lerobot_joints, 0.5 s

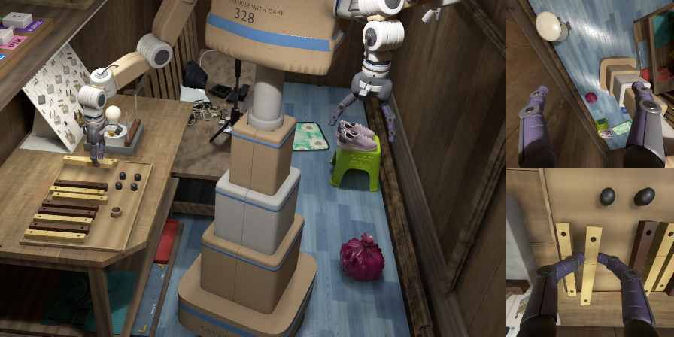R joints 15 15 22 56 -31 -74 -15, 353 -451 56, 0 0 -100, 94 34 0, 13, tips 0 -14 145, 0 16 146. L joints 129 45 -125 92 -84 26 -140, 400 394 467, 0 0 -100, 0 -100 0, 126, tips 0 75 146, 0 -74 147. Torso joints 734. Base. Camera 1545 561 1113, -76 -29 -57, -41 91 7
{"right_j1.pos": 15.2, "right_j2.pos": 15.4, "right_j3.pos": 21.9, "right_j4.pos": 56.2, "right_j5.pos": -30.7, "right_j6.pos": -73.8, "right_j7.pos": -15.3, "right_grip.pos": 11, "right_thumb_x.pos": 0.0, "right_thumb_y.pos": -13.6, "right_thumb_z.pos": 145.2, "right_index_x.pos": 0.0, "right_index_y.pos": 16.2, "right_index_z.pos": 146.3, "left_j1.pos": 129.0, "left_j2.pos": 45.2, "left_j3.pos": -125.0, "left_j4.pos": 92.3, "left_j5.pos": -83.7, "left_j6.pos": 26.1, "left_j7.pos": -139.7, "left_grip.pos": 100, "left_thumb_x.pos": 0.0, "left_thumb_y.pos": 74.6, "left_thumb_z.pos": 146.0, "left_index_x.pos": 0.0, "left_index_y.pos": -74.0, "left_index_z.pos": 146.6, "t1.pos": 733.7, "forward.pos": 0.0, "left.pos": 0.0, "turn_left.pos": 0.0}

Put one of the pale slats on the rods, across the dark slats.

{"right_j1.pos": 14.5, "right_j2.pos": 14.0, "right_j3.pos": 25.5, "right_j4.pos": 61.7, "right_j5.pos": -34.0, "right_j6.pos": -79.0, "right_j7.pos": -14.4, "right_grip.pos": 0, "right_thumb_x.pos": 0.0, "right_thumb_y.pos": 9.4, "right_thumb_z.pos": 132.6, "right_index_x.pos": 0.0, "right_index_y.pos": -20.2, "right_index_z.pos": 125.0, "left_j1.pos": 129.0, "left_j2.pos": 45.2, "left_j3.pos": -125.0, "left_j4.pos": 92.3, "left_j5.pos": -83.6, "left_j6.pos": 26.1, "left_j7.pos": -139.8, "left_grip.pos": 100, "left_thumb_x.pos": 0.0, "left_thumb_y.pos": 74.6, "left_thumb_z.pos": 146.0, "left_index_x.pos": 0.0, "left_index_y.pos": -74.0, "left_index_z.pos": 146.6, "t1.pos": 733.7, "forward.pos": -0.1, "left.pos": 0.0, "turn_left.pos": 0.0}
